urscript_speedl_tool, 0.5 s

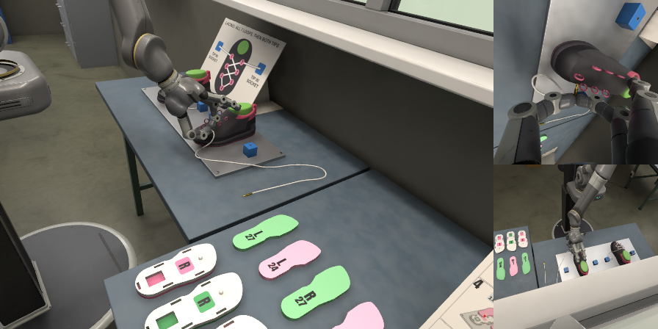R -65 449 793, 57 80 18, 49 -51 71, 0, tips 0 -12 158, 30 100 175, 0 8 161, -30 98 175. Base. Camera 532, 5 58 81, 100 -9 0

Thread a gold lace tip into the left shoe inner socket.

speedl(in_tool([0.020, 0.001, -0.001, -0.19, 0.07, 0.07]), a=5)
rq_move(255)
set_thumb([0.000, 0.000, 0.000])
set_index([0.000, 0.000, 0.000])
set_middle([0.000, 0.000, 0.000])
set_ring([0.000, 0.000, 0.000])
set_base([0.000, 0.000, 0.000])
